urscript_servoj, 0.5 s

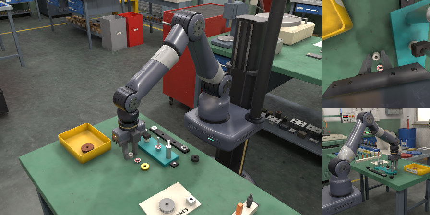R joints -2 42 76 0 62 -87, 564 22 833, 0 0 -100, -100 0 0, 27. Torso joints 397. Base. Camera 999 660 1475, -58 -64 -51, -74 67 1
servoj([-0.0424, 0.7361, 1.3268, -0.0010, 1.0787, -1.5239])
rq_move(192)
set_torso([0.397])
set_base([0.000, 0.000, 0.0000])

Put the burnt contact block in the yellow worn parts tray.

servoj([-0.0423, 0.7112, 1.3181, -0.0013, 1.1118, -1.5239])
rq_move(180)
